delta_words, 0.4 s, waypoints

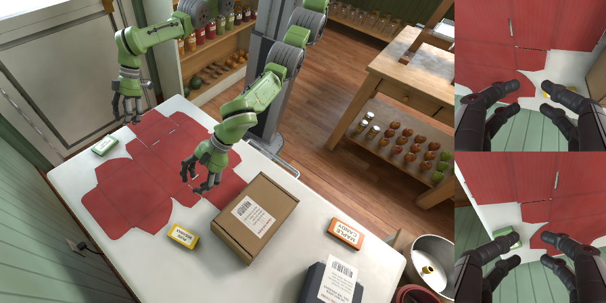R -323 624 579, -20 86 -46, 72 -19 -66, 27, tips 18 -22 147, 18 22 147, -18 22 147, -18 -22 147. L -65 622 339, -45 86 -24, 72 19 -67, 27, tips 18 22 147, 18 -22 147, -18 -22 147, -18 22 147. Base. Camera 1623, 4 81 59, 100 -5 0

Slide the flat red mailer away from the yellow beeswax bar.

R left 6 down 9 near 9 tipaway 1 close 1t500500500i500500500m500500500r500500500 L left 6 down 9 near 9 tipaway 1t500500499i500500500m500500500r500500500 B502500500
